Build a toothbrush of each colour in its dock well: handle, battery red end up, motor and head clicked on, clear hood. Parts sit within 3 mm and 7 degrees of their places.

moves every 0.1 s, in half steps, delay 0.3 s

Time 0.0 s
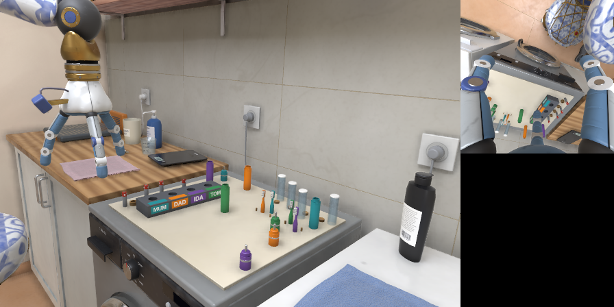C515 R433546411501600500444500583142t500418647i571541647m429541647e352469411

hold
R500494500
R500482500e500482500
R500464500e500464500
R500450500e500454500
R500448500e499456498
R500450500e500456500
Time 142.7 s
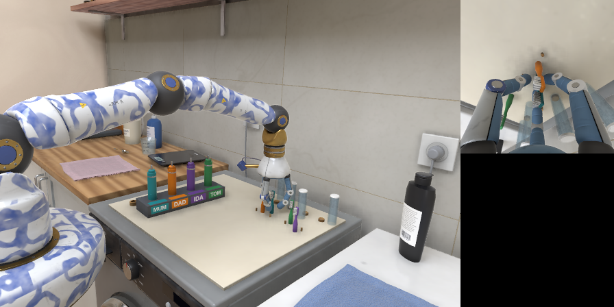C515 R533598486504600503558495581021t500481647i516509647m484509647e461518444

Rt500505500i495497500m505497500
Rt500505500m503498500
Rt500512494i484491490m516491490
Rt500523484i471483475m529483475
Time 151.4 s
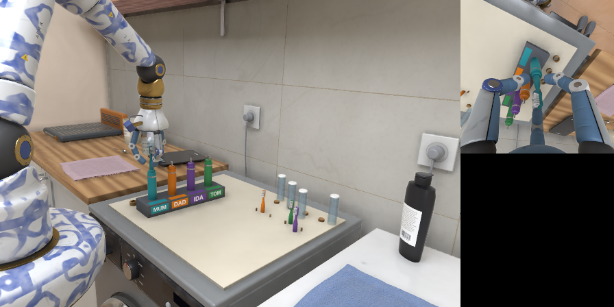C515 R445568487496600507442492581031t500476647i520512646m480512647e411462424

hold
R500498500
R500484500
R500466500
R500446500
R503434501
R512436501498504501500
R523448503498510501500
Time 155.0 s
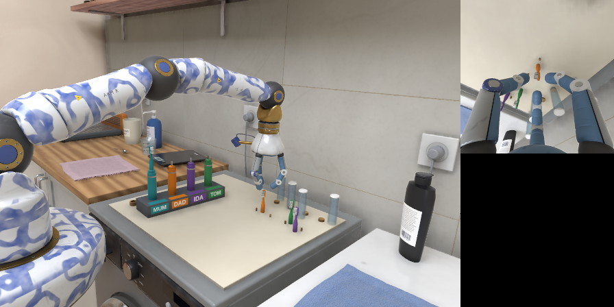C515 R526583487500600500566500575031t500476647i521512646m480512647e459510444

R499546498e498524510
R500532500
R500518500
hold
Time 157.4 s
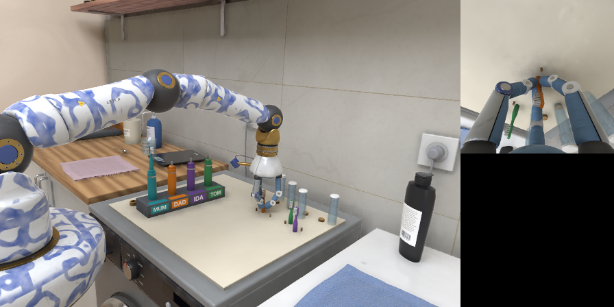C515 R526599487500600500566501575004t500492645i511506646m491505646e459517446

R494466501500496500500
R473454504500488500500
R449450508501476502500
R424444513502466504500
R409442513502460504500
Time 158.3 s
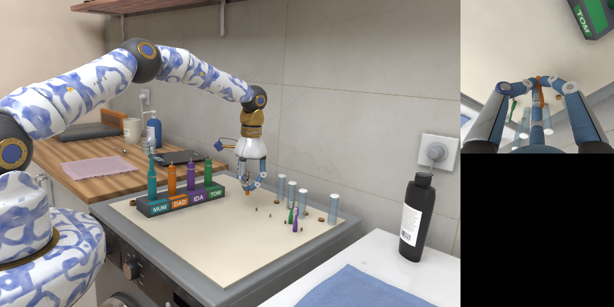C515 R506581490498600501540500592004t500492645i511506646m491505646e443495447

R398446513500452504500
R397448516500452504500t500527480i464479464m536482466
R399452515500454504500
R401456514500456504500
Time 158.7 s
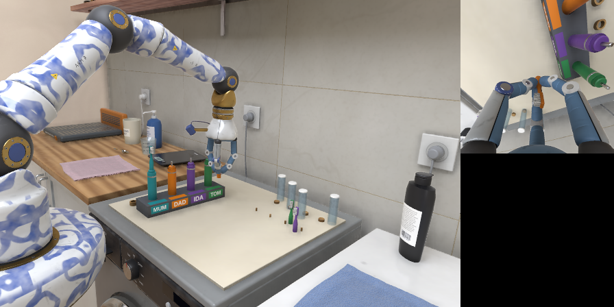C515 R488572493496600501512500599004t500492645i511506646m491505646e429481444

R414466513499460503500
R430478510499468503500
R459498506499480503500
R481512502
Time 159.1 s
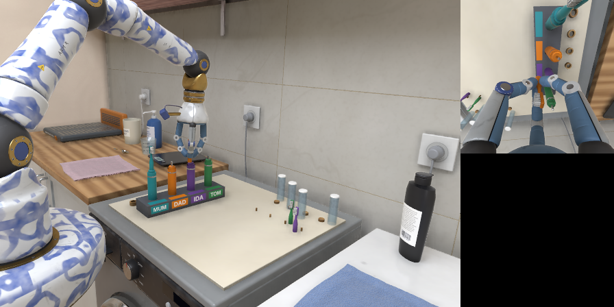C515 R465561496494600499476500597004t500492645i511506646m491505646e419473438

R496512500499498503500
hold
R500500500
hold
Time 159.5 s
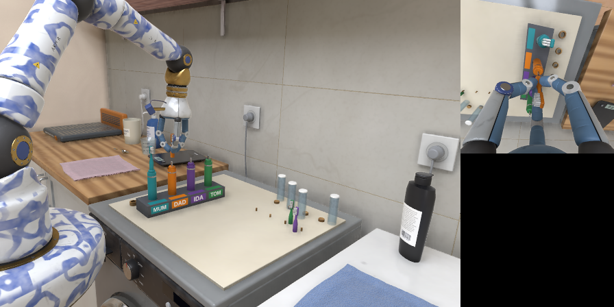C515 R459562497493600498467500595004t500492645i511506646m491505646e417472438

R500502500
R499504498502500499500i463479463m536482466
R498508496504498498500
R497510499504498498500
R497512499502500499500
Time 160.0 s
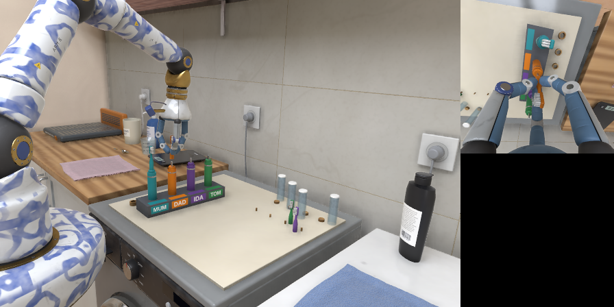C515 R459563497492600498467499594004t500492645i511506646m491505646e417472438

R500512500
R500510500
R500510500
R500514500
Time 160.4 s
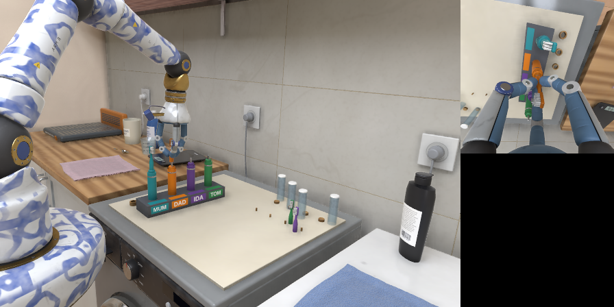C515 R459565497493600500467498594004t500492645i511506646m491505646e417472438

R500516500
R500514500
R499518498t501526481m536483466
R499520498
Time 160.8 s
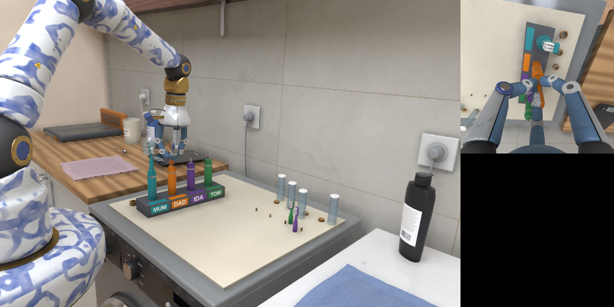C515 R459567497493600500467498594004t500492645i511506646m491505646e417472438

R499522498e495508509
R499520498
R500524500t500528479i464479466m534480467
R500528500
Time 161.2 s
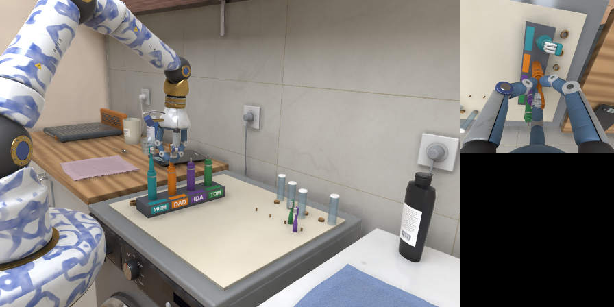C515 R459569497493600500467498594004t500493645i511507646m491505645e417473439

R498532501
R498538501
R501502502500500500500
R501500502498500501500
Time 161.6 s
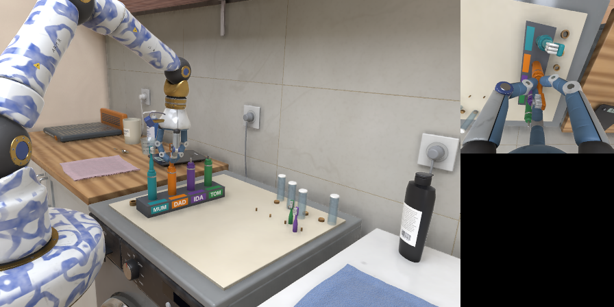C515 R459569497493600501467497594004t500493644i511507645m491505644e417473439

hold
hold
hold
hold
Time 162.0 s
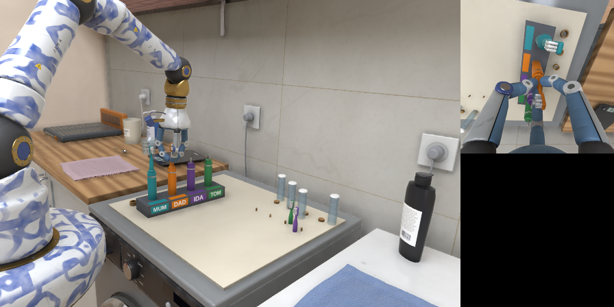C515 R459569497493600500467497594004t500493644i511507645m491505645e417473439

R499500498
R499496498
R500492500
R500490500
hold
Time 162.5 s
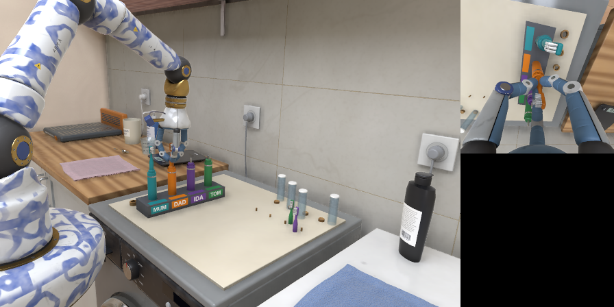C515 R459568497493600500467498594004t500493644i511507645m491505645e417473438

hold
hold
R500504500500498500500
R500510500500496500500t500521486i471483477m528484477
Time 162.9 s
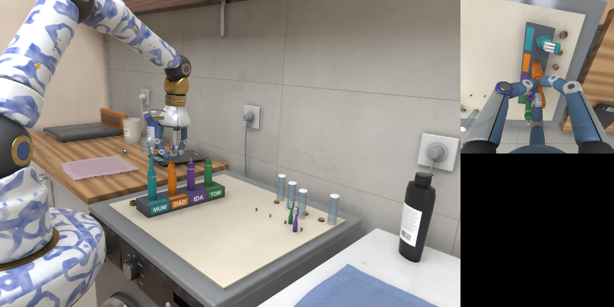C515 R459567497493600500467498594004t500493644i511507645m491505645e417472438

Rt500508496i489493494m511494494
Rt500499500i500500501m499500500
Ri501501500
Rt500499499i501501499m499501499
Rt500499499i501501499m499501499
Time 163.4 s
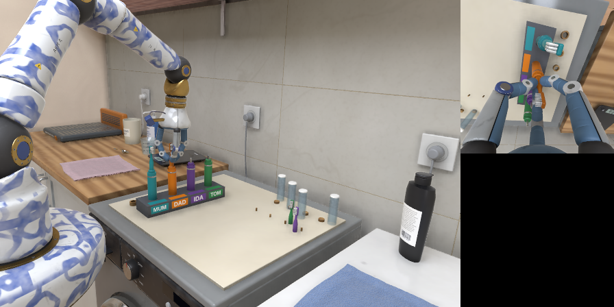C515 R459568497493600500465498594006t500492645i512507646m490505645e417472438

Rt500493500i504502500m496503500
Rt500486501i509505500m490506501
Rm491505501
Rt500493501i504502500m494503501
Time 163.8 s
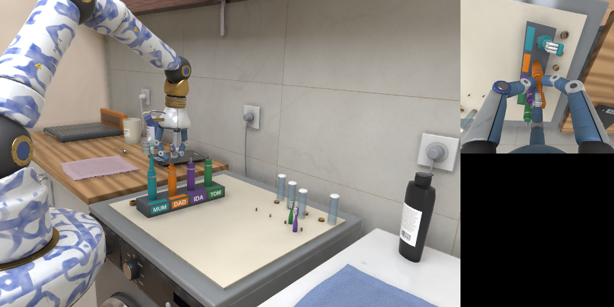C515 R459568497493600500465498594012t500488645i514509646m488507645e417473438

Rt500498501i501500501m498501501
hold
hold
hold
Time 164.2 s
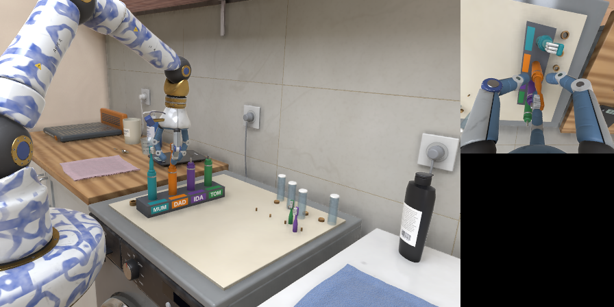C515 R459568497493600500465498594032t500476647i521512647m479512647e417473438

hold
R500482500
R500462500
R500440500
R502428499
R512432497500504500500
R527446492499508498500
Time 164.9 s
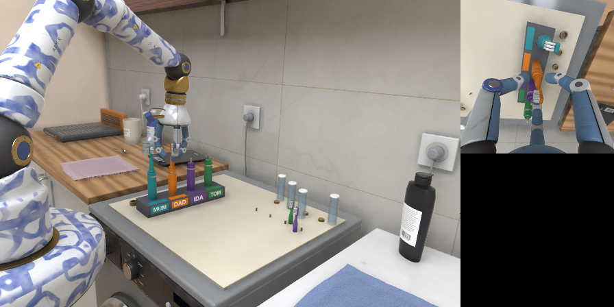C515 R459563497493600500465498594032t500476647i521512647m479512647e417470436

R558472482499518498500
R585494474499528498500e528512509
R602512469501534497500e535520515
R606522467500534496500
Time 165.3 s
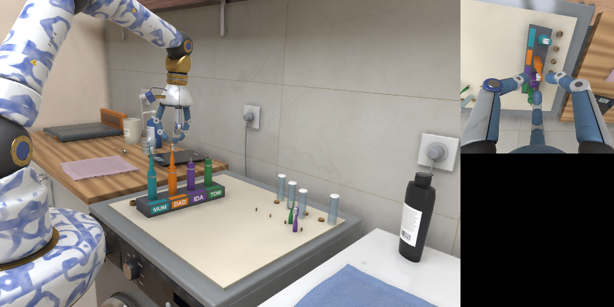C515 R462550496494600500469498595032t500476647i521512647m479512647e419469433

R605528465500534496500
R605534465500534496500
R604536468500534496500
R604538468502534495500
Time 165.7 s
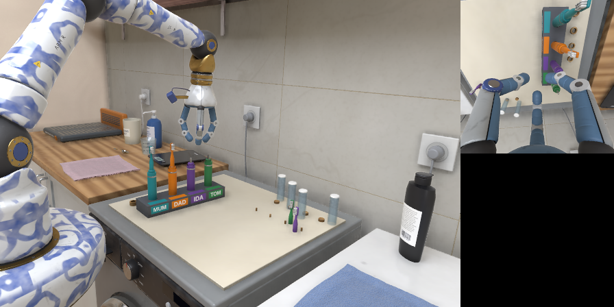C515 R483553489496600501492498600032t500476647i521512647m479512647e428474436

R601540467502534495500
R601542467500534496500
R600544470501534497500
R600546470503534497500
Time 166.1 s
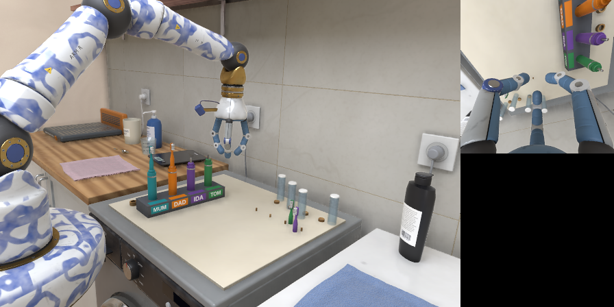C515 R505561482499600502517498599032t500476647i521512647m479512647e440482439

R600548468502532495500e565568499
R594548470502530495500
R582546473500528496500
R567540478500522496500
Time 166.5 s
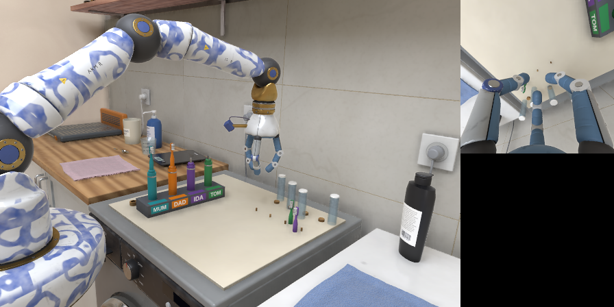C515 R526570475501600503540497591032t500476647i521512647m479512647e455495439

R543534487501514497500
R522528494501508497500
R508516498
hold
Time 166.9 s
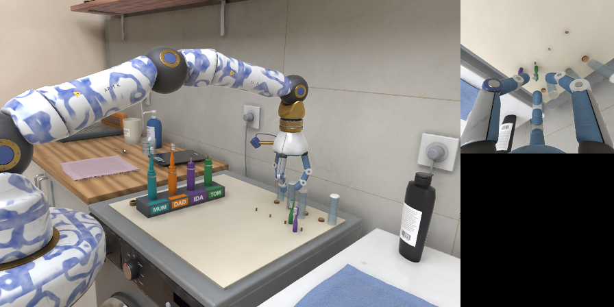C515 R542579470503600502556497583032t500476647i521512647m479512647e467509436

hold
hold
hold
R498516501
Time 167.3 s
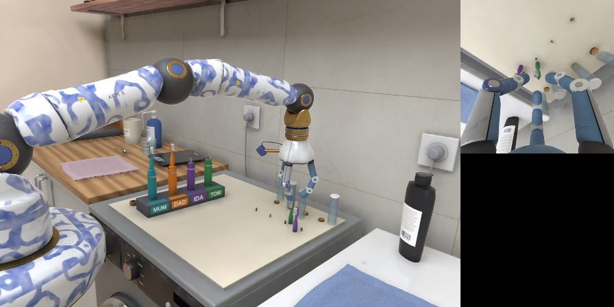C515 R544583470504600502558496582032t500476647i521512647m479512647e468510435

R498534501
R498548501
R499552498
R499548498
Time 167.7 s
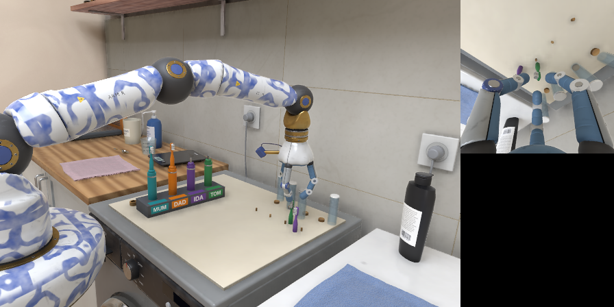C515 R544586470504600502558496582032t500476647i521512647m479512647e467511436

R500538500
R500530500
R500520500
R500510500
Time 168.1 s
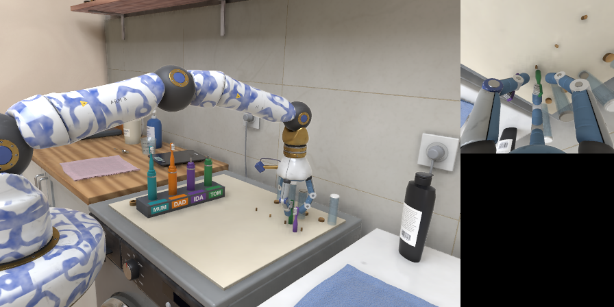C515 R544596470504600502558496582032t500476647i521512647m479512647e468516437

hold
hold
Rt500503500i497498500m503499500
Rt500505500i495497500m505497500
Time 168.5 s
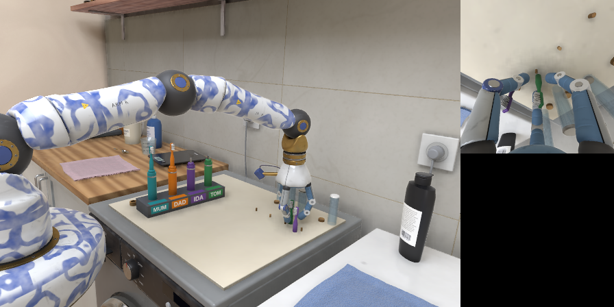C515 R544599470504600502558496582032t500476647i521512647m479512647e468517437

Rt500505500
Rt500505500i495497500m505497500
Rt500505500i495497500m505497500
Rt500505500i495497500m505497500
Rt500505500i495497500m505497500
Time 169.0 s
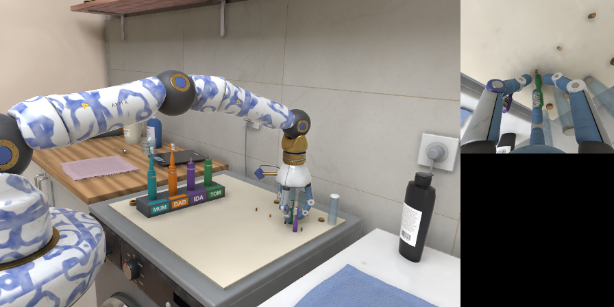C515 R544598470504600502558496582021t500482647i516509647m484509647e468517437

Rt500505500i495497500m505497500
Rt500505500i495497500m505497500
Rt500506496i491495494m509495494
Rt500518488i476486481m524486481
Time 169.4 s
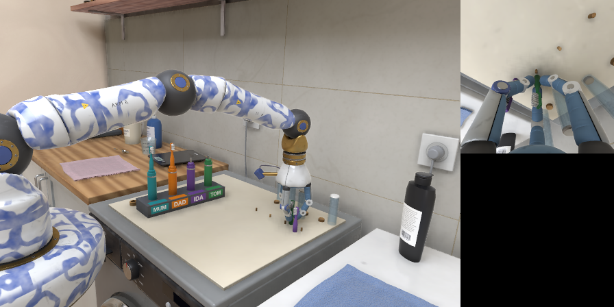C515 R544598470504600502558496582010t500487647i511507648m489506647e468517437

Rt500528479i465480466m535480466
Rt500530478i464479464m537479464
hold
hold
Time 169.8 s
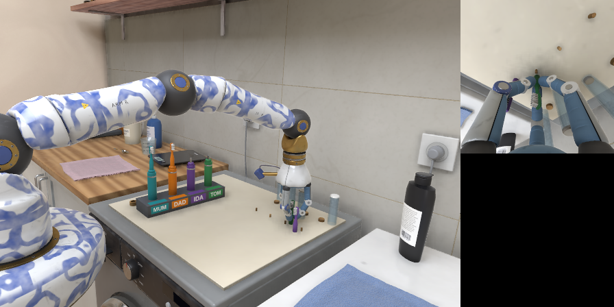C515 R544598470504600502558496582005t500489645i509505646m490505646e468517437

R500482500
R498460501500498500500
R492432506500494500500
R482414515500490500500
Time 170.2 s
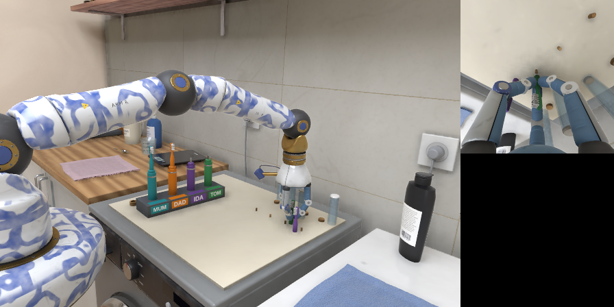C515 R544597470504600502558496582005t500490645i509505646m491505646e468516437

R463408530500480500500
R445414543500468500500e454444519
R432426553500460500500
R424436559500456500500
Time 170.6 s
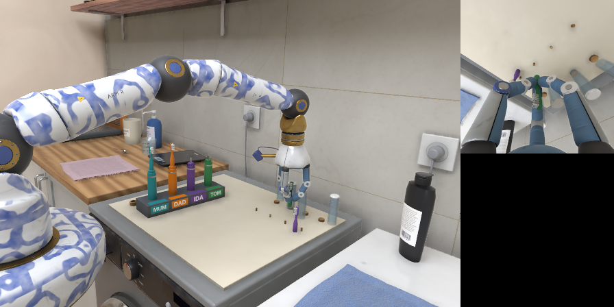C515 R540581473504600503551495586005t500490645i509505646m491505646e464506437

R419446563498454501500
R416454567499452503500
R414462568501450502500
R413468569500450500500
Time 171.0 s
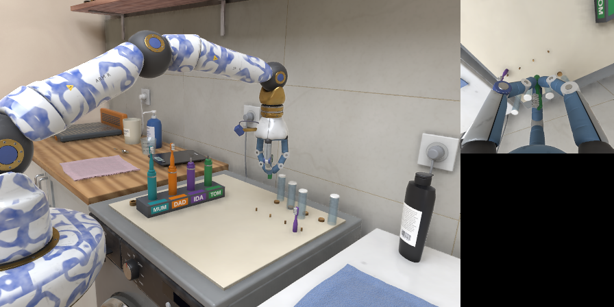C515 R524567485504600504522495597005t500490645i509505646m491505646e453496441

R409474570500448500500t500528480i464481465m536479464
R409478570501448502500e456492520
R413484569501450502500
R414488568500450500500
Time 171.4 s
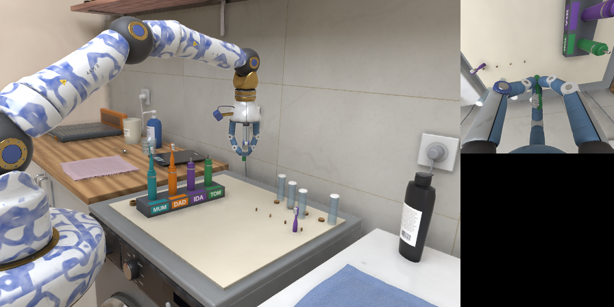C515 R506560500502600505486495599005t500490645i509505646m491505646e443490444

R425498558500456500500
R440504547501466502500
R464514527501480502500
R483520512500490500500
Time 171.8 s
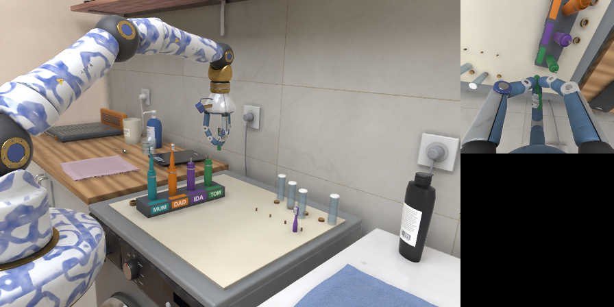C515 R488558513501600505452496588005t500490645i509505646m491505646e435491448

R496516502
hold
R500500500
hold
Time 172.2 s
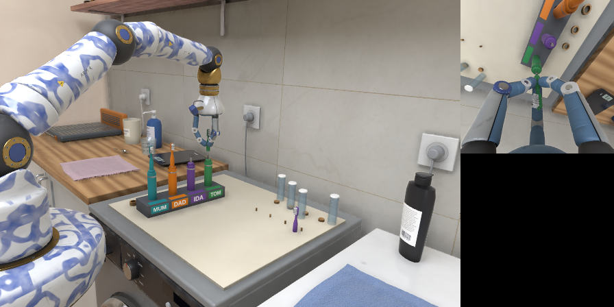C515 R483561517500600505444496583005t500490645i509505646m491505646e434492450

hold
R502504499501502502500
R502508499
R504512498503504501500
R502512499
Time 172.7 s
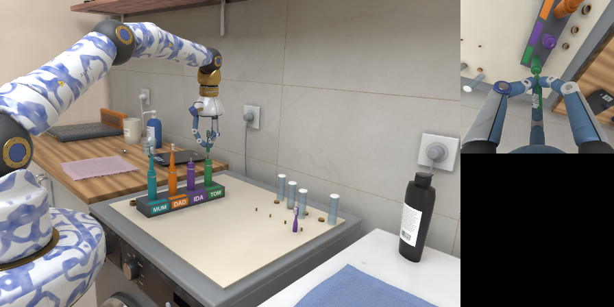C515 R483562517499600505444495583005t500490645i509505646m491505646e434492450

R502510499
R500510500
R500512500
R500512500
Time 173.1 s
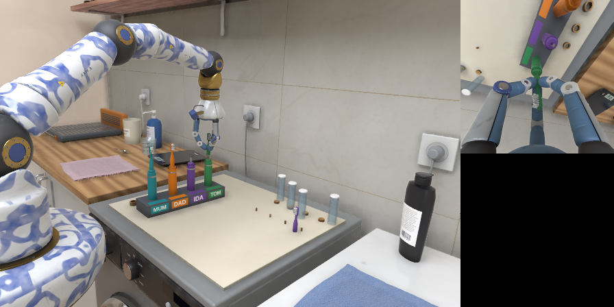C515 R484564517499600507446494584005t500490645i509505646m491505646e434492450

R500512500
R499514498
R499514498
R500516500
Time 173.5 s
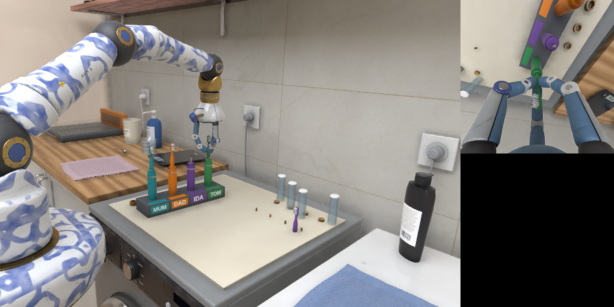C515 R484566517499600507446494584005t500490645i509505646m491505646e434493450

R501518502
R500518500
R500522500
R500526500
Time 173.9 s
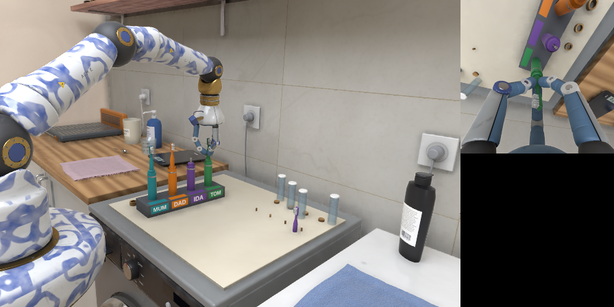C515 R484568517499600507446494584005t500490645i509506646m490505646e434493450

R500530500t500528480i465479466m536479465
R500534500
R500538500
R500542500
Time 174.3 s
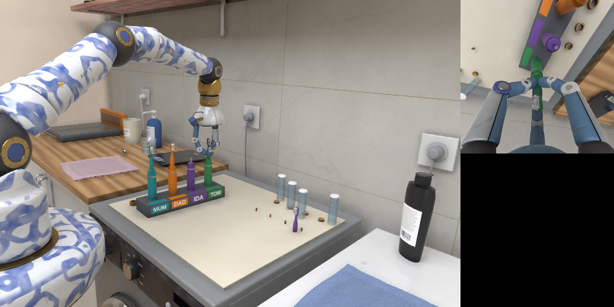C515 R484568517500600508446493584005t500491644i509506645m490506646e434493450

R502502504498500501500
R502502504
hold
hold
